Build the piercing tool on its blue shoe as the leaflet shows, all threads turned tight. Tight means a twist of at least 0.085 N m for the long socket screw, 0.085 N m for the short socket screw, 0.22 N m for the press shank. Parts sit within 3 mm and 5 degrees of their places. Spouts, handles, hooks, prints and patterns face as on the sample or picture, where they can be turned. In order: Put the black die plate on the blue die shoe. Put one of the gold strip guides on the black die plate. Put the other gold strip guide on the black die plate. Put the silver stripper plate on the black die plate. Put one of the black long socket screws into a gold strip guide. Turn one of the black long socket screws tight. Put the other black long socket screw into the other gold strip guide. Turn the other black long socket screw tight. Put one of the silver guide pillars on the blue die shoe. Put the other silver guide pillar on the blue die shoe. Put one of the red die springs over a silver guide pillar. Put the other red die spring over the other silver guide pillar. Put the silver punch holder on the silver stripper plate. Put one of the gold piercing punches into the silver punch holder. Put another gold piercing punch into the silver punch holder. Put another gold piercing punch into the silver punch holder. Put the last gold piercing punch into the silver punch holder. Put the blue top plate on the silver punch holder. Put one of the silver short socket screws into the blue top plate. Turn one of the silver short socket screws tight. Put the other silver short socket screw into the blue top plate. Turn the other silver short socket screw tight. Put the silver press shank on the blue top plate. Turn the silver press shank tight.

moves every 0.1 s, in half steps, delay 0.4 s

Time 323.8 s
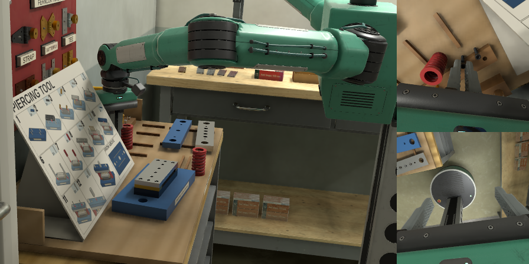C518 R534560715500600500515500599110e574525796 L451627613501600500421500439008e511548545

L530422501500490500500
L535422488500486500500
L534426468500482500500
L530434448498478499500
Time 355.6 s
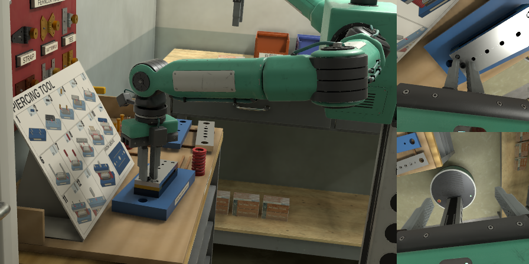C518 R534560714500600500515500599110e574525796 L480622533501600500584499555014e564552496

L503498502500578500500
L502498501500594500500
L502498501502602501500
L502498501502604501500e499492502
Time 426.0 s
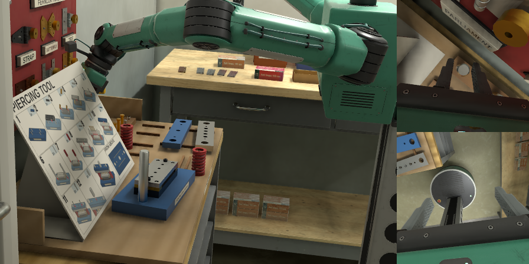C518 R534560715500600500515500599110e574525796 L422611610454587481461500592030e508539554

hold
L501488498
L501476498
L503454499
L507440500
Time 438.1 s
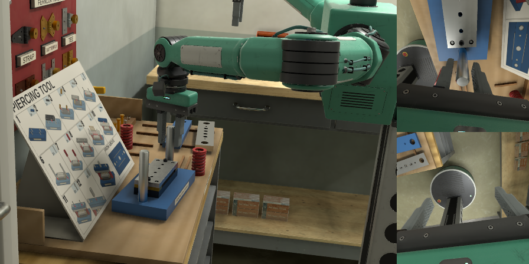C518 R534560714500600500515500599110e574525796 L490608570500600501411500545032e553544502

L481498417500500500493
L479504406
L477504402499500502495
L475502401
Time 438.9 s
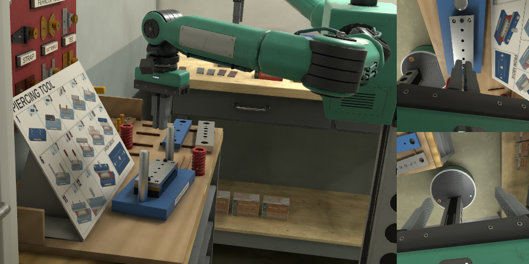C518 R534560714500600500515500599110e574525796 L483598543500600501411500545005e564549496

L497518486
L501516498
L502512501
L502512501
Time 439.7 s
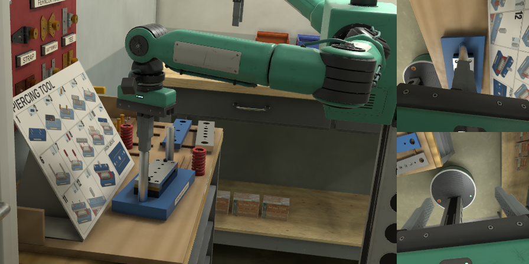C518 R534560714500600500515500599110e574525796 L478603525500600500411500546000e566551495

L504548498
L504554498
L505558496
hold
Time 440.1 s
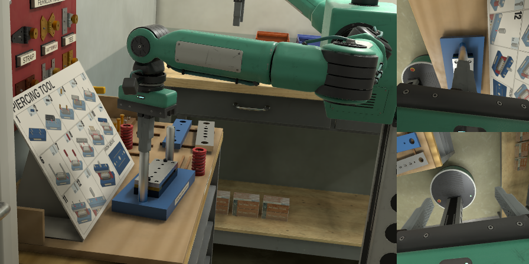C518 R535560715500600500515500599110e574525796 L478603525499600499411499546000e566550495

hold
hold
L505550496
L505536496
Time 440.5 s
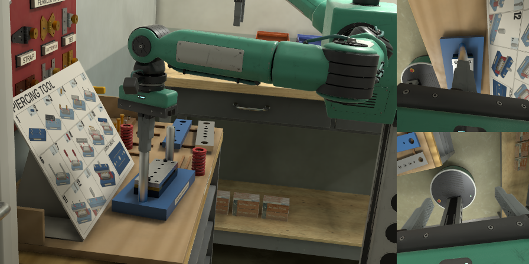C518 R535560715500600500515500599110e574525796 L478603525498600499411499546000e566550496

L504512498
L503490502504498498500
L496482527507494497500
L491480557511490495510
L485488586513486495509
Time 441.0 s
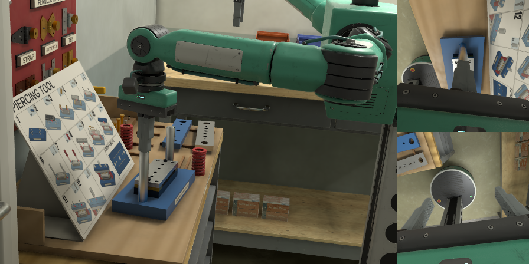C518 R534560715500600500515500599110e574526796 L478603525500600499411500546000e566551496

L480500605513486495512e445474528
L479508609513484495500e445470531
L482508609514482497513
L490508611515482496500
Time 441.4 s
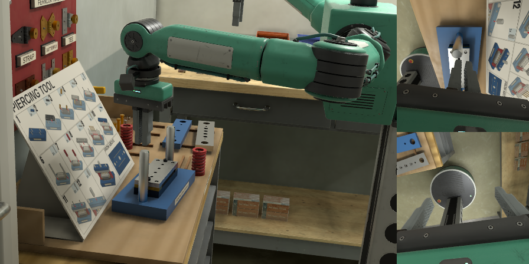C518 R534560714500600500515500599110e574525796 L475601536503600506408500539008e560548498

L494510612517482497513
L496508613517480497500
L497508611517480497505e457490531
L493508614518480498500e455492535
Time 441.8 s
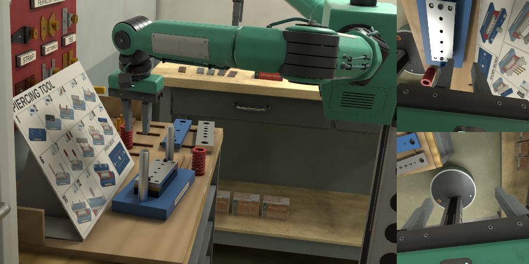C518 R534560714500600500515500599110e574525796 L471603560506598517404501527031e549543505

L490508611517480500500e453496538
L484512610517480500500e449500543
L476514607516482501500e450500546
L472518605516482501500e446508551
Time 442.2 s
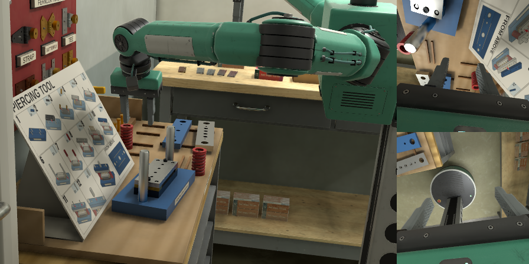C518 R534560714500600500515500599110e574525796 L469605585504595530401501512049e540542511

L469520602516482501500e447510553
L471524589513484502500e454510551
L474524570511488502500
L484524542508492503500
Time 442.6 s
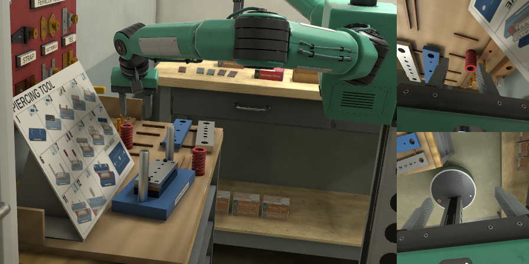C518 R534560715500600500515500599110e574525796 L464609609500591541400501497049e529542521

L492522519506494502500
L499512504503496502500
hold
hold
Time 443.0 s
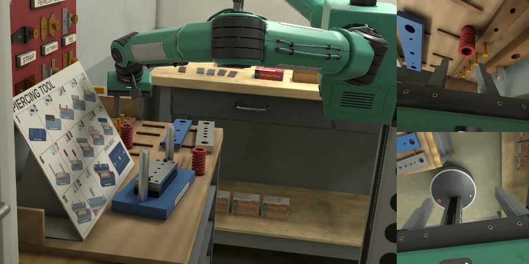C518 R534560715500600500515500599110e574525796 L458614625495588548401501488049e521544530

hold
L500510500
L500522500
L500536500
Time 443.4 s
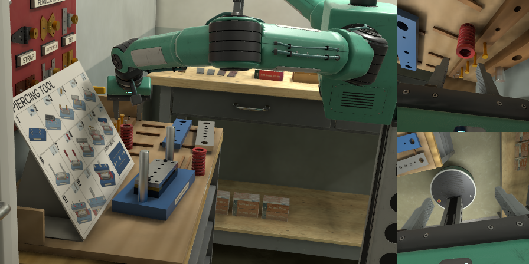C518 R534560715500600500515500599110e574525796 L458616625494587549401501486049e521545530

L503544499
L503536499
L503522499
hold
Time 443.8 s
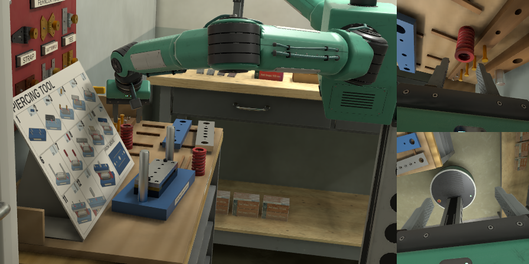C518 R534560715500600500515500599110e574525796 L457621625494587549401501486049e520547530

L502502501
L502498501500500500460
L503498499500500500460
L501498498502500501464
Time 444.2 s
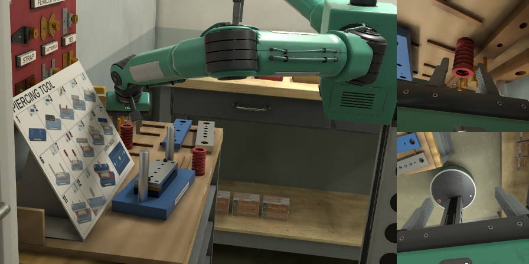C518 R534560715500600500515500599110e574525796 L458627625494587549401501486049e519550531

hold
L503498499500500500500
hold
hold
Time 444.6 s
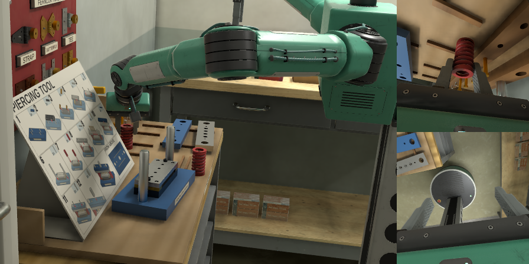C518 R534560715500600500515500599110e574525796 L458627625494587550401500486034e519550531

L502494501
L502488501
L501478498
L505470496e504482498
L513458485
L523450470
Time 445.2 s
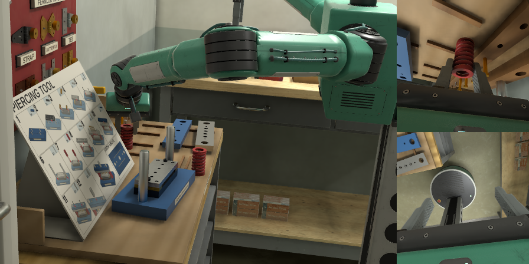C518 R534560715500600500515500599110e574525796 L458627625494587550401501486034e519550531

L533444448
L539442428500502500500
L538444415
L533448412500502500500
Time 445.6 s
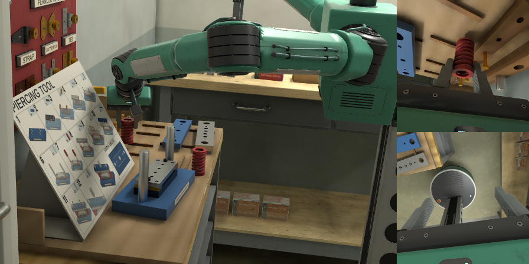C518 R534560715500600500515500599110e574525796 L459620623493587550401500486034e523546527

L529452408500504500500e561502449
L522456404e559502456
L519460401500504500500e559504460
L517462400500506500500
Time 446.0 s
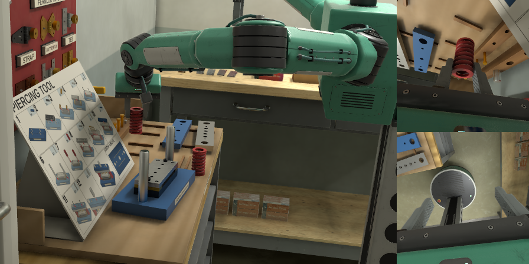C518 R534560714500600500515500599110e574525796 L467608607494587550401500487034e537545512

L513464400500506500500
L509466397500506500500
L509470397498506499500
L509472397498506499500
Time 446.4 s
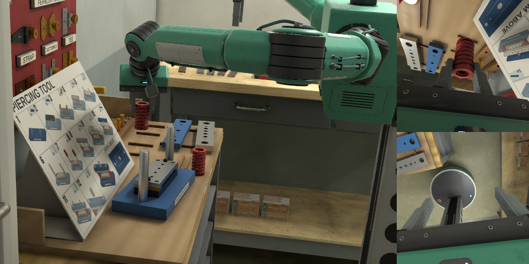C518 R534560714500600500515500599110e574525796 L471599585495586550401500490034e551546503

L510474396500506500500
L510474396500506500500
L512480397500508500500
L515484399500508500500
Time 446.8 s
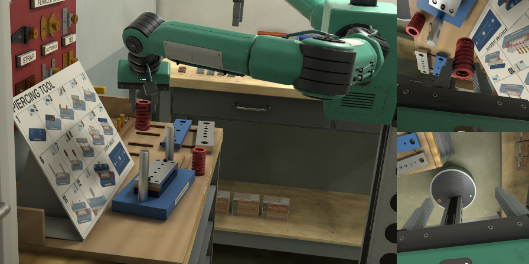C518 R534560714500600500515500599110e574525796 L473592563498587550400500494034e561550498

L515490414500506500500
L514498432498506499500
L510508461
L504514483499502502500
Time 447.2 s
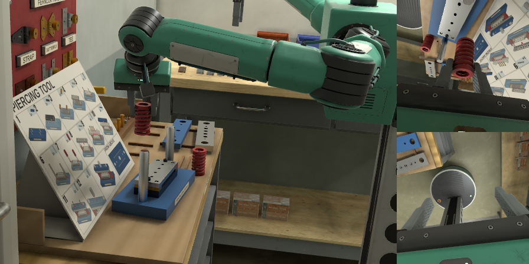C518 R534560714500600500515500599110e574525796 L476588540500586551400500500034e567552495

L503510495
hold
hold
hold
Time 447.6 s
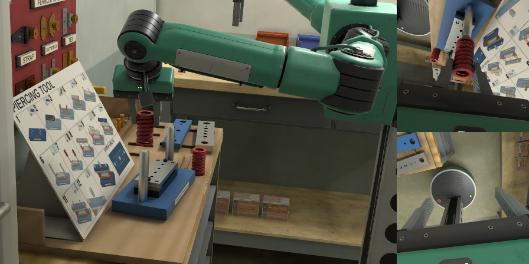C518 R534560714500600500515500599110e574525796 L478589527502586550400501503034e569553494

hold
hold
L502494504
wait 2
L502496501
hold
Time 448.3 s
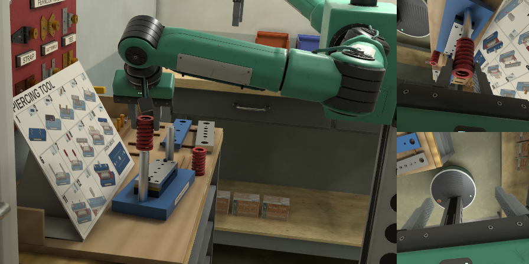C518 R534560714500600500515500599110e574525796 L478590526502587550400500503034e570554494

hold
L503500502
L502504504
L503506502
L503506502
L503506502
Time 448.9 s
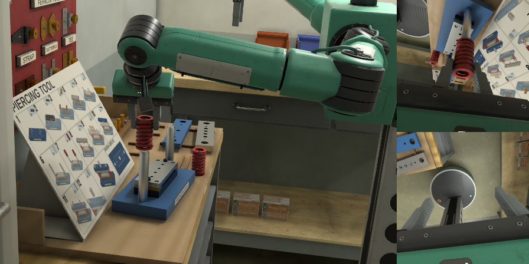C518 R534560714500600500515500599110e574525796 L478591527502587550400500503034e570554494

L503504502
L502502501
L503500499498500499500
hold
